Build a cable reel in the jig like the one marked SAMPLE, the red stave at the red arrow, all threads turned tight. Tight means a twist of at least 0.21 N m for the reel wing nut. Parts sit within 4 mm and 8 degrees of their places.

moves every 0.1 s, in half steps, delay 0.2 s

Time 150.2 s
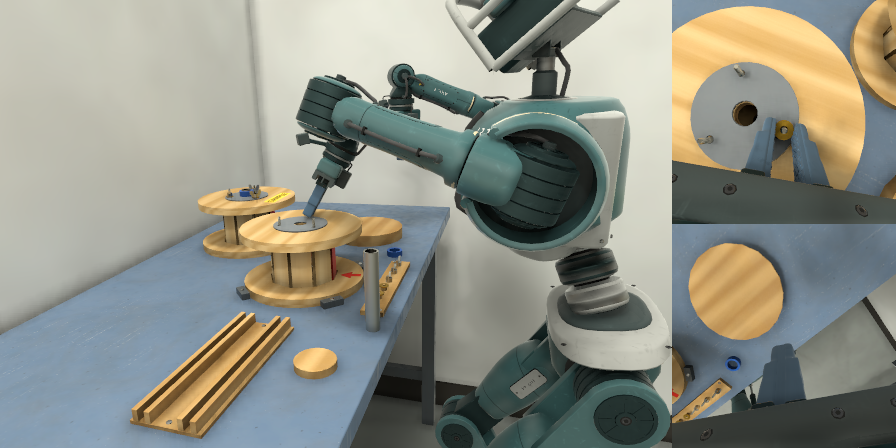C515 R544551589500600500573500568000e612528593 L482569517451587498514510598026e497508445

L500488500
L500468500
L501454499
L503452497500500497500
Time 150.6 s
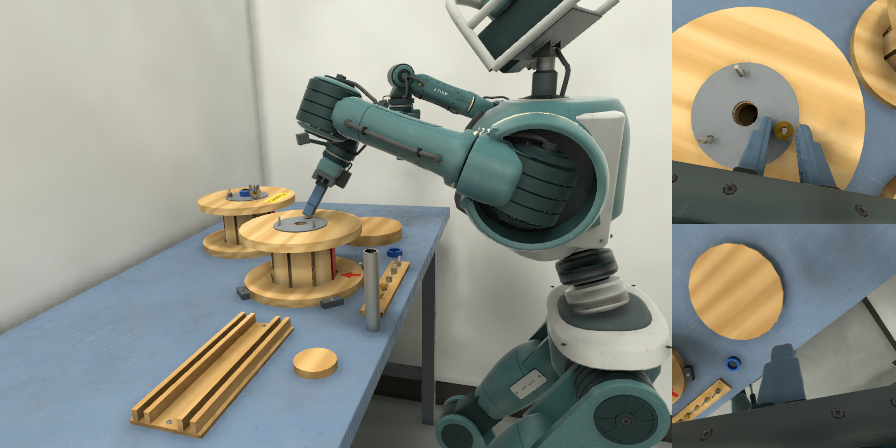C515 R544551589500600500573500568000e612528593 L482567517451587498514511598026e497506444

L514464483501502493500
L531484464501504487500
L548502443499506480500
L560514427499508475500
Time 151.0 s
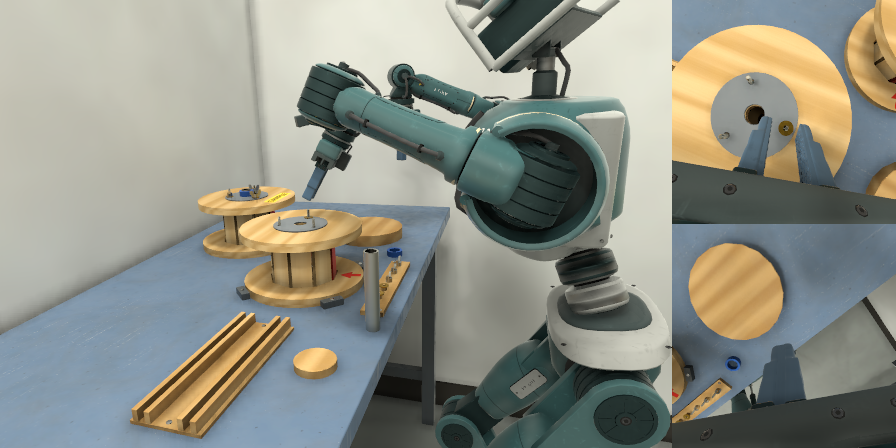C515 R544551589500600500573500568000e612528593 L485558514454589499516509598026e496503439

L567520420499510472500
L570522417499510469500
L570530420498510470500
L566544424496510472500
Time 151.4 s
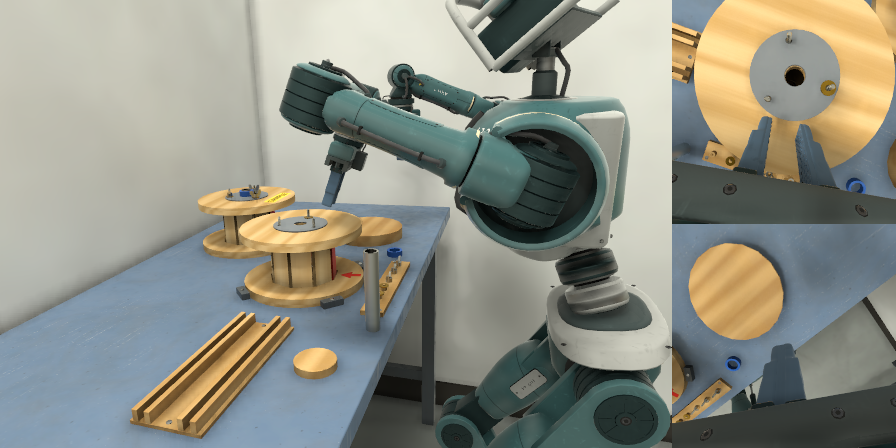C515 R544551589500600500573500568000e612528593 L498561498472596501524506597026e490505423

L556562435496508475500e481540450
L544580448498504479500e485544461
L536592459498504484500
L527596468498504487500
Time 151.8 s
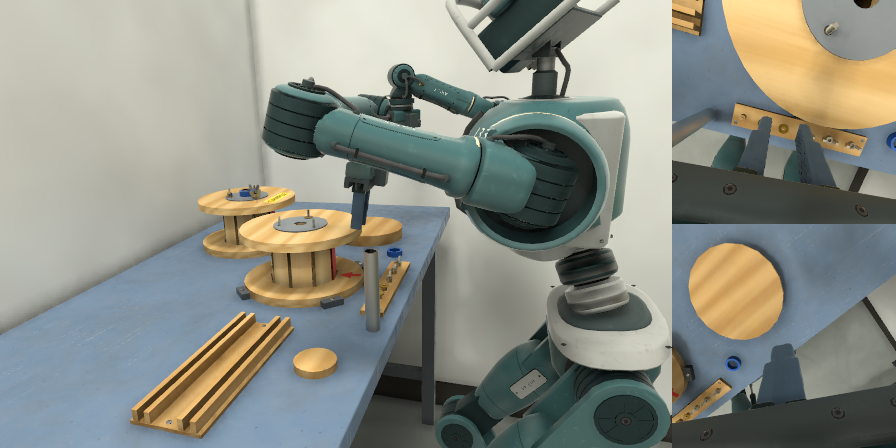C515 R544551589500600500573500568000e612528593 L512574481492600501531501595026e486513412

L519584477498502490500
L512560484
L508534491500502497500
L504514496
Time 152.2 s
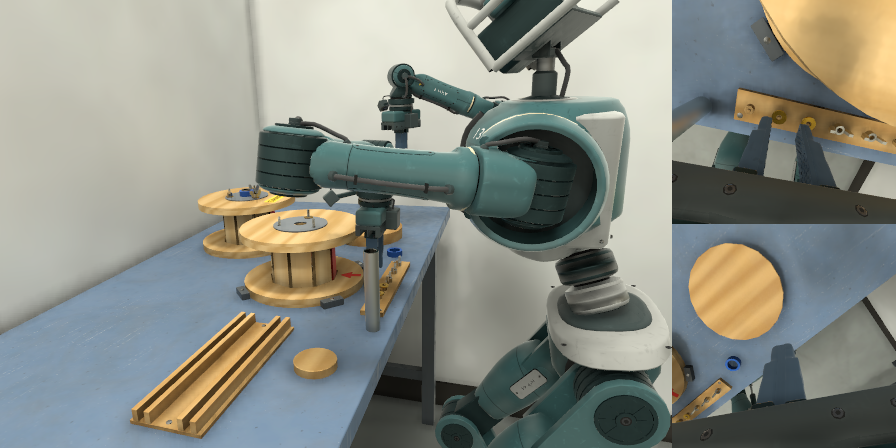C515 R544551589500600500573500568000e612528593 L517591476499600500533500595026e484524409

hold
hold
L500512500
L500524500
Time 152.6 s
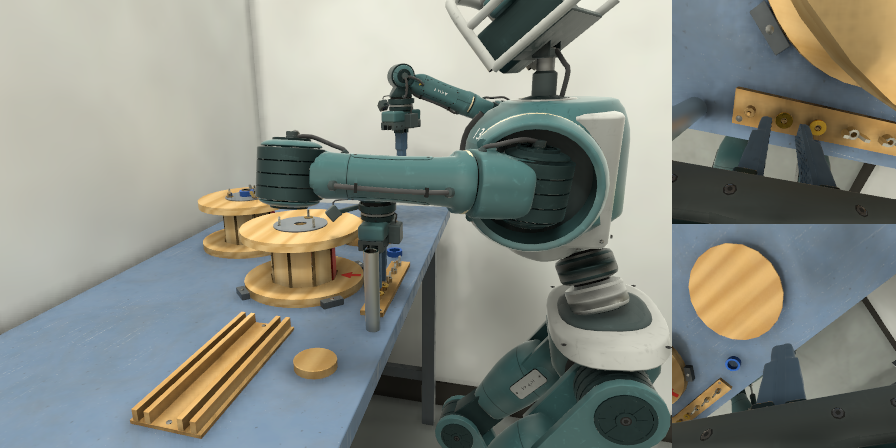C515 R544551589500600500573500568000e612528593 L518594475500600500533500594026e484525409

L500526500
L500522500
L500514500
hold
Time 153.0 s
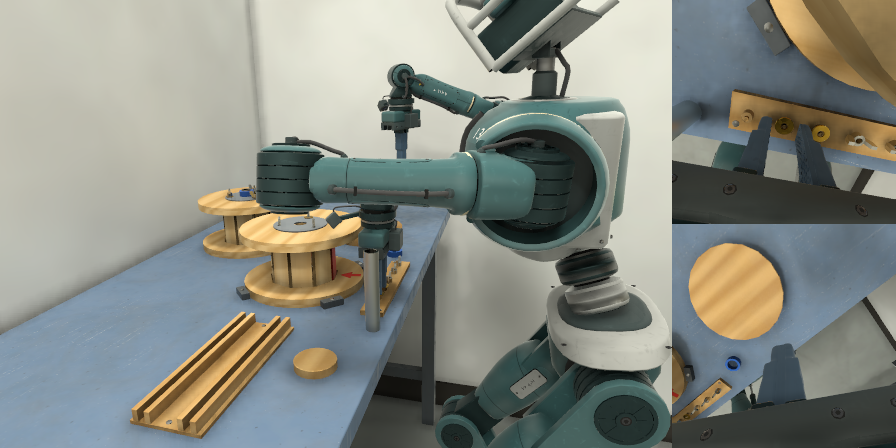C515 R544551589500600500573500568000e612528593 L518598475500600500533500594026e483528410

hold
L500498500500500500474
hold
L500500500
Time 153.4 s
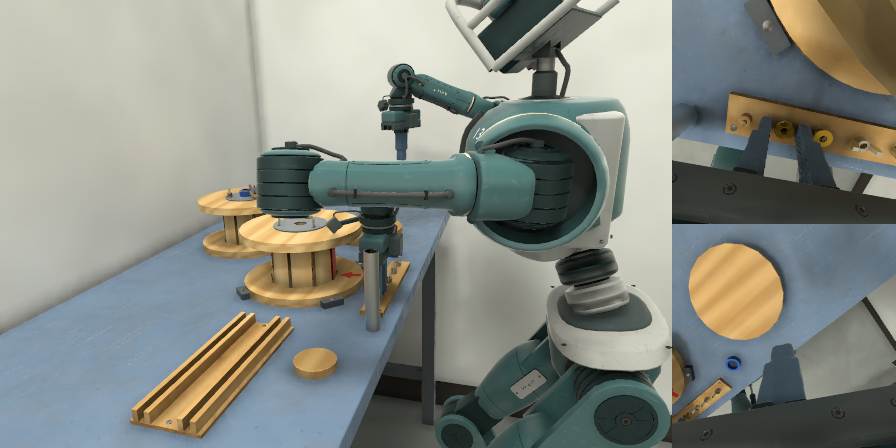C515 R544551589500600500573500568000e612528593 L518600475500600500533500594026e483529410

hold
hold
hold
L500478500
L500458500
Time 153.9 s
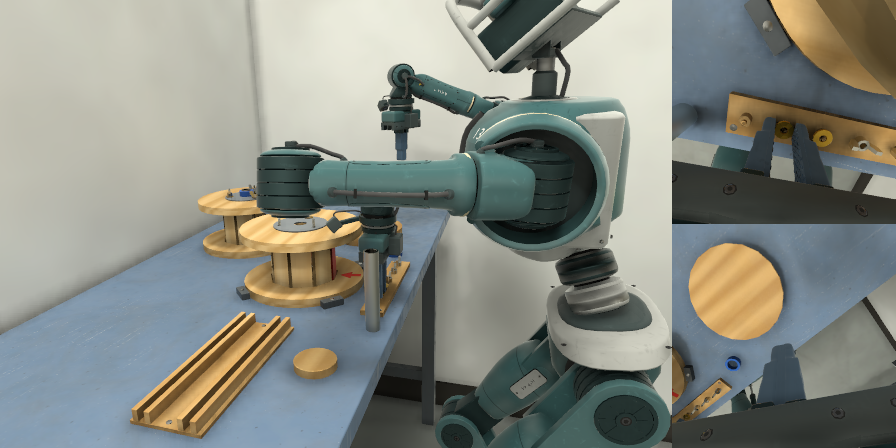C515 R544551589500600500573500568000e612528593 L518599475500600500533500594019e483528410

L496462502
L493474504
L489468506
L486454509
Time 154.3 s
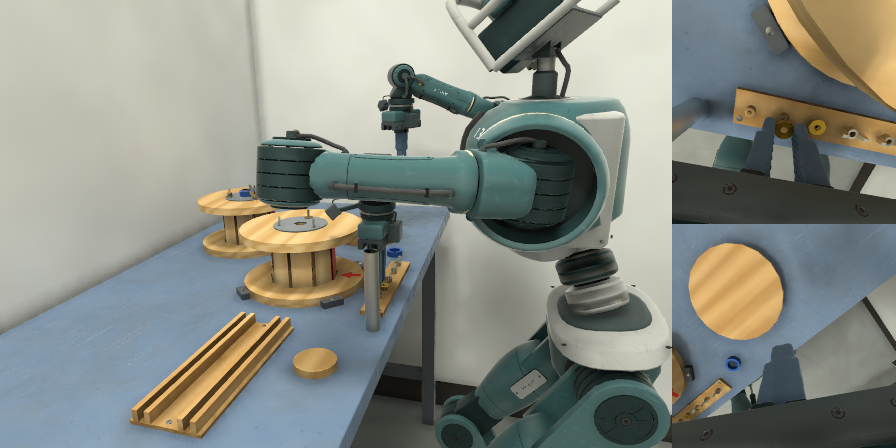C515 R544551589500600500573500568000e612528593 L517592475500600500533500594019e484525409

L479430513e507456498
L471410516
L460404522
L449412528
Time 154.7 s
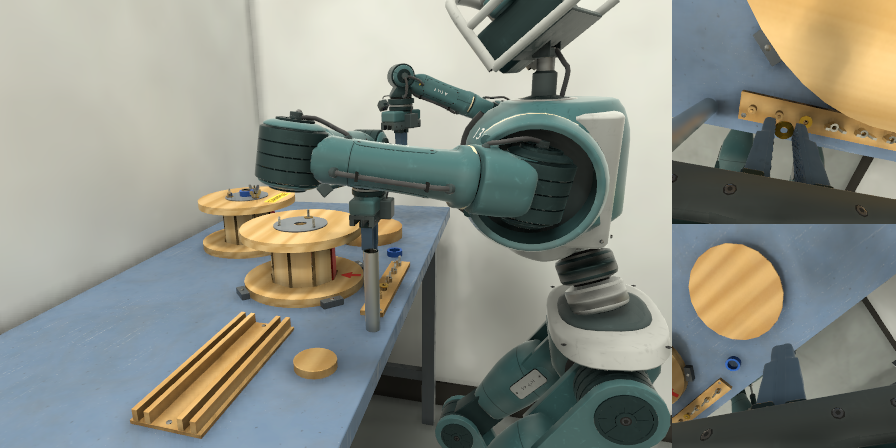C515 R544551589500600500573500568000e612528593 L511574479500600500533500594019e485516408

L433430539
L419450548
L410470552
L405480554
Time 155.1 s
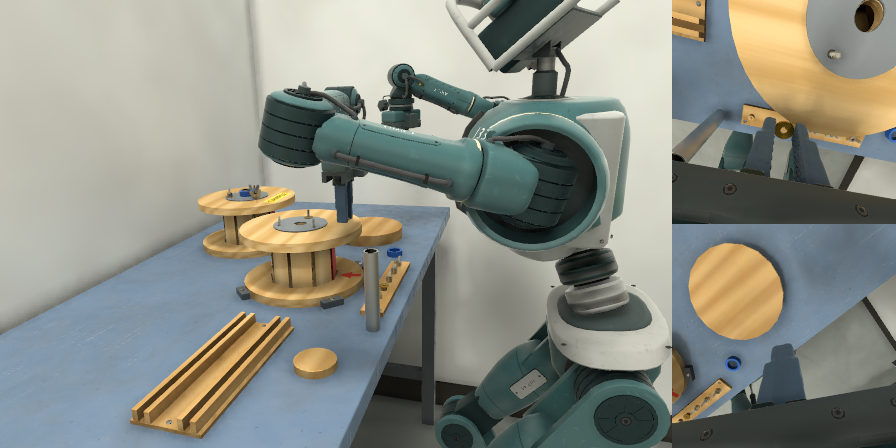C515 R544551589500600500573500568000e612528593 L498561487501600500533500594019e486511412

L404490555
L407500555
L417508548
L432514538
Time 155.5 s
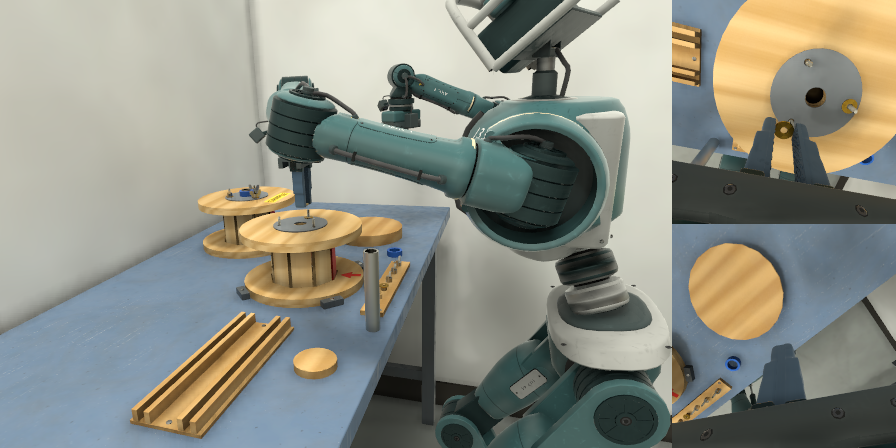C515 R544551589500600500573500568000e612528593 L477558499501600500533500594019e488512425

L460528522
L485538510
L494526503
L499510499
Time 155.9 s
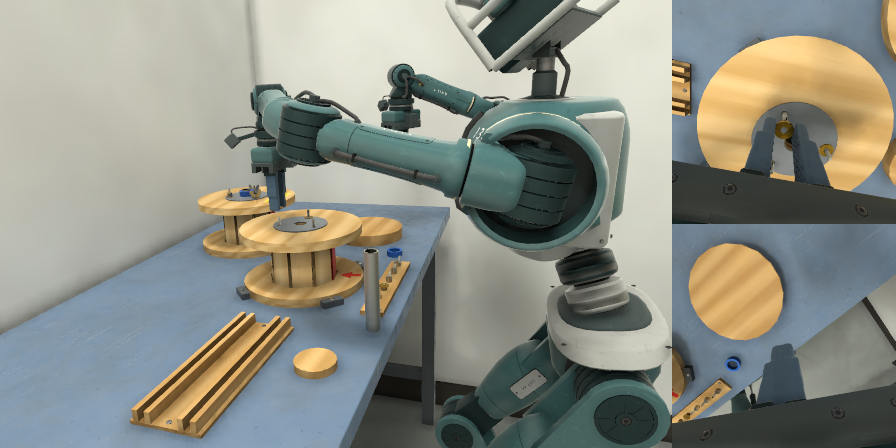C515 R544551589500600500573500568000e612528593 L468564504500600500534500594019e489516432

hold
hold
L501504501
L503510500
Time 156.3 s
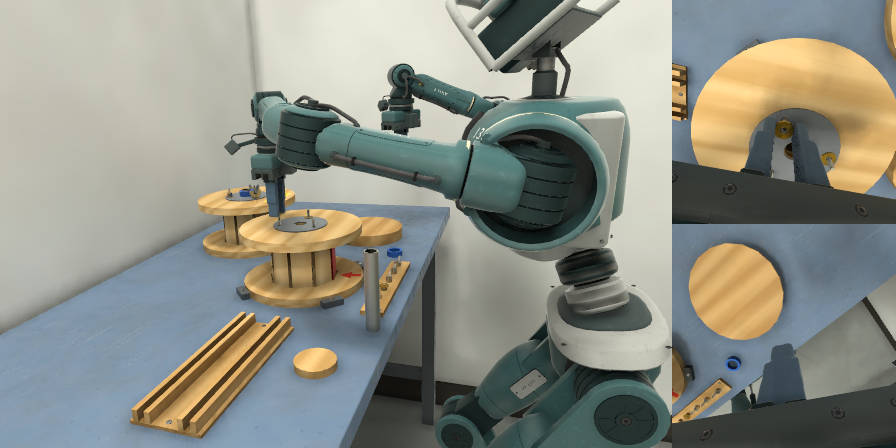C515 R544551589500600500573500568000e612528593 L467565504500600500533500594019e489517432

L503516500
L500518500
L500520500
L500522500
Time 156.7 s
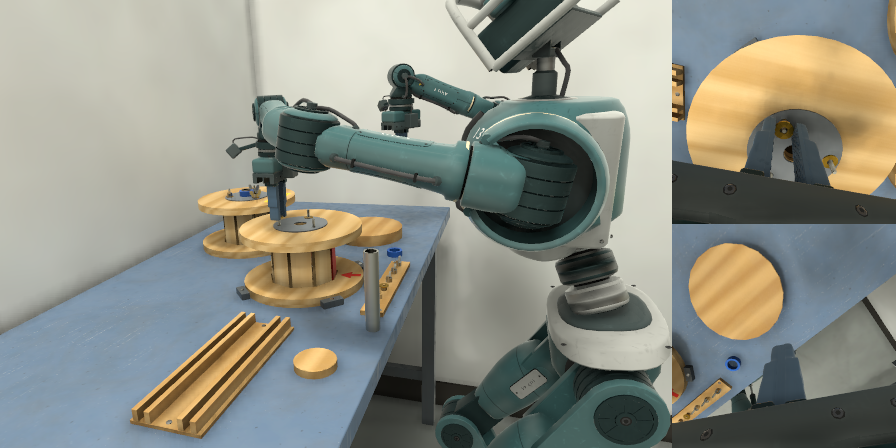C515 R544551589500600500573500568000e612528593 L468568504500600500533500594019e488518432

L500514500
Le500496503
hold
hold
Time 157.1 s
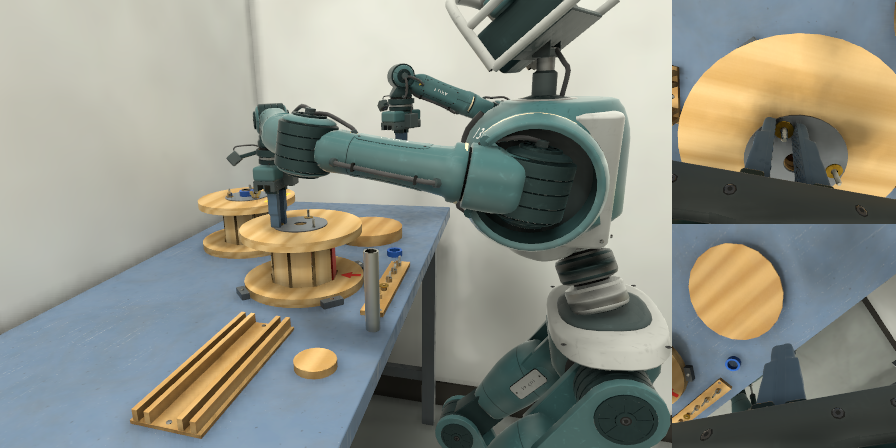C515 R544551589500600500573500568000e612528593 L468571504500600500533500594019e488519432

L500500500500500500510
L500500500500500500507
hold
hold
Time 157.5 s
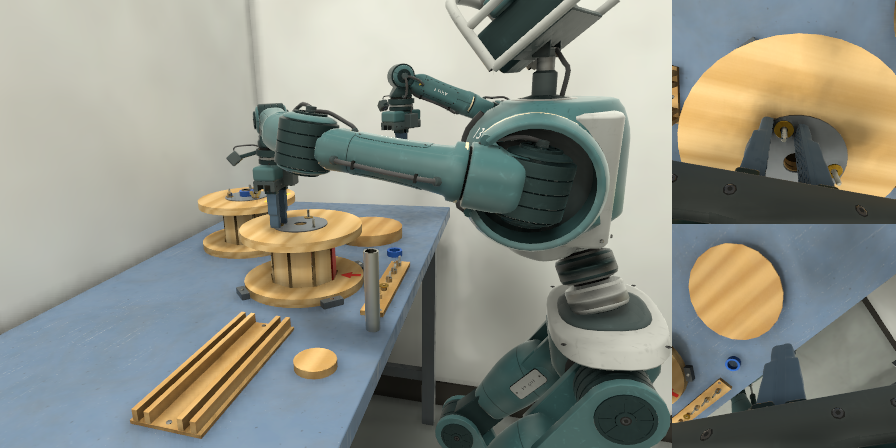C515 R544551589500600500573500568000e612528593 L468571504500600500533500594028e488519432

L500498500
L500480500
L501458499
L508452497
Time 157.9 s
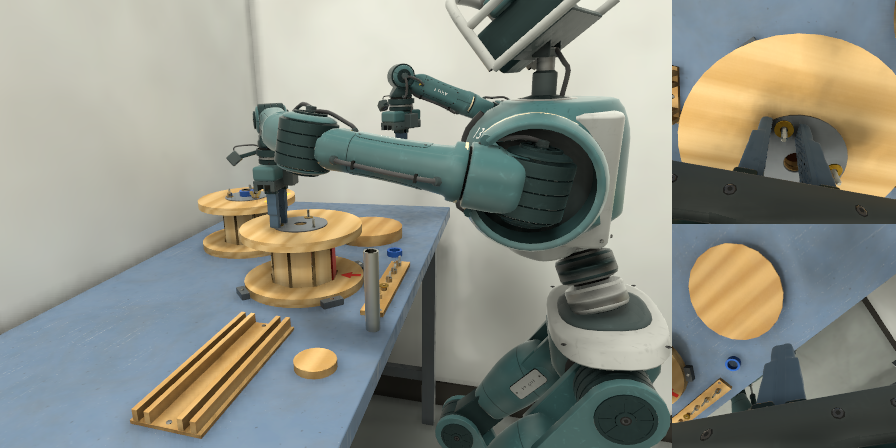C515 R544551589500600500573500568000e612528593 L468569504500600500533500594026e488518432

L520456494500500500503
L543474483
L570492472
L589504466
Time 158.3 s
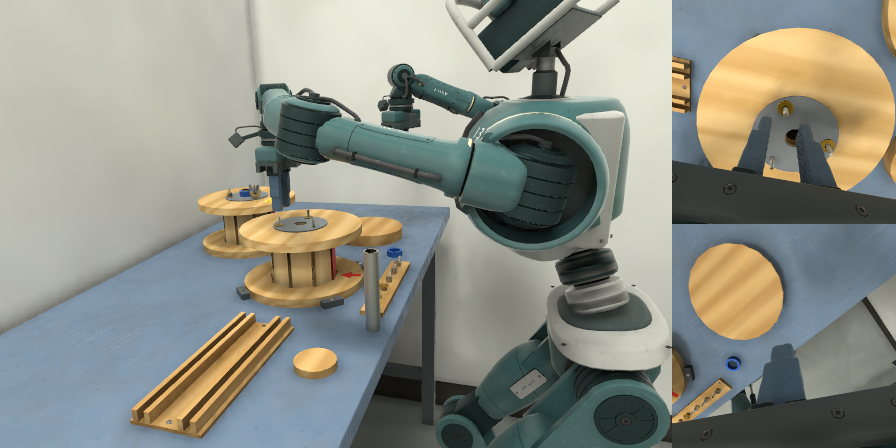C515 R544551589500600500573500568000e612528593 L473560502500600500533500594029e489513429

L598508463e494488453
L599514462
L599520462
L595530463
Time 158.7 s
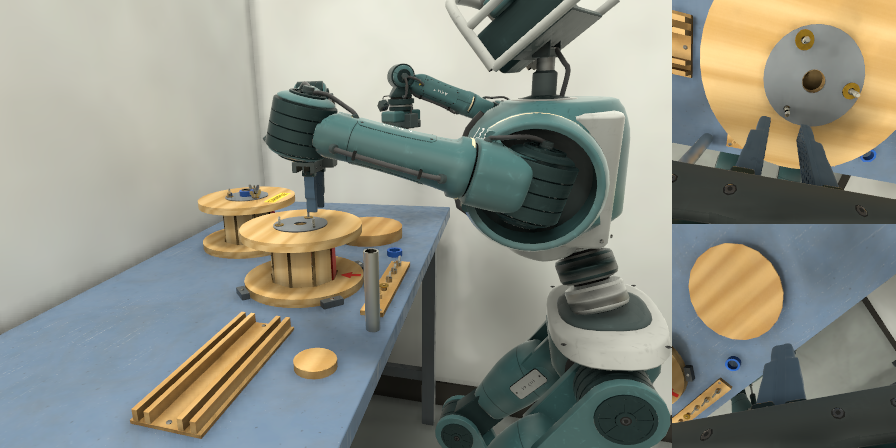C515 R544551589500600500573500568000e612528593 L493562494499600500533500594029e487511419

L589542466
L576564472
L560582477
L546592483e493534510
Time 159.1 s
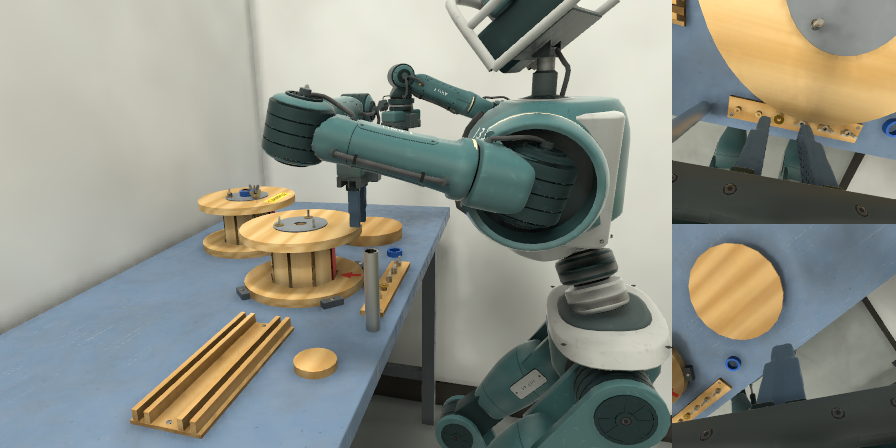C515 R544551589500600500573500568000e612528593 L513571487500600500533500594029e486514416

L535594486
L522574491
L513550495
L507526498
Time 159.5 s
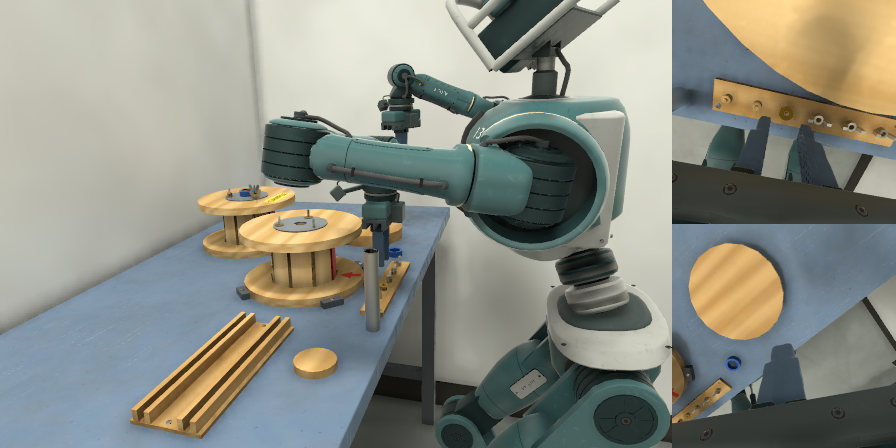C515 R544551589500600500573500568000e612528593 L521590483500600500533500594029e485522419

hold
L500500500
hold
L499502501500500500497
L496512504
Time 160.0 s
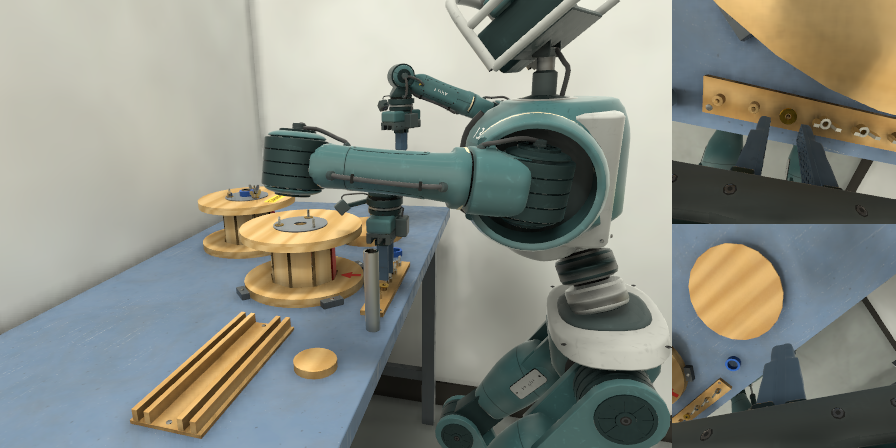C515 R544551589500600500573500568000e612528593 L522593483500600500533500594029e484524419

L496524507
L497528506
L500524503
L499514501
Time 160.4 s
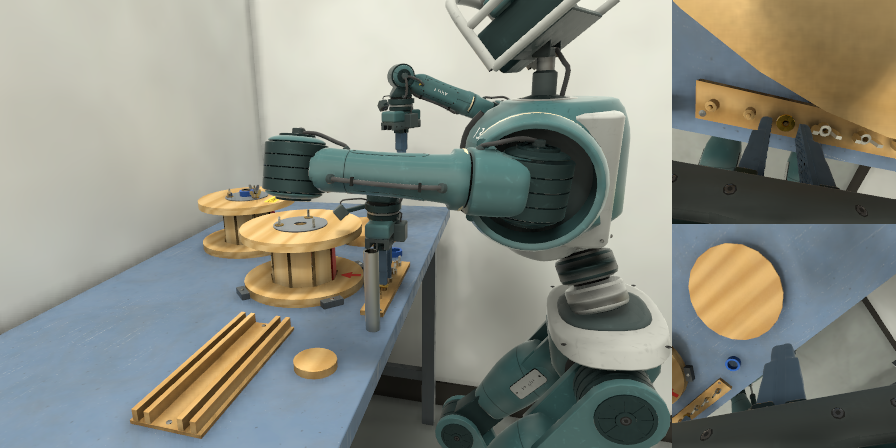C515 R544551589500600500573500568000e612528593 L521598484500600500533500594026e484526420

hold
hold
L500500500500500500474
hold
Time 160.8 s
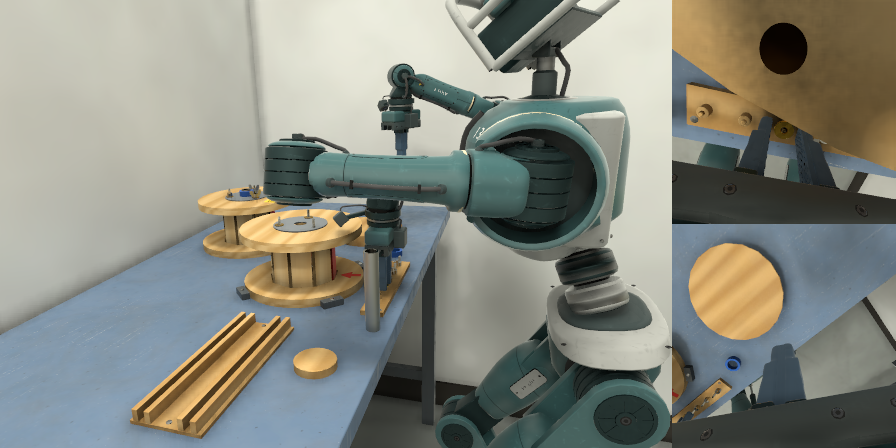C515 R544551589500600500573500568000e612528593 L521599484500600500533500594026e484527421

hold
hold
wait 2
L501480499
L500456500
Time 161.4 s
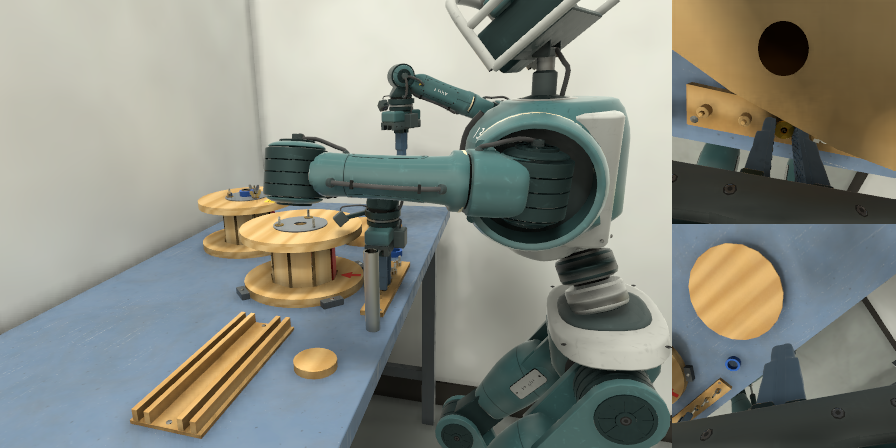C515 R544551589500600500573500568000e612528593 L521599484500600500533500594019e484527421

L494430503
L487412505
L475406509
L462410514
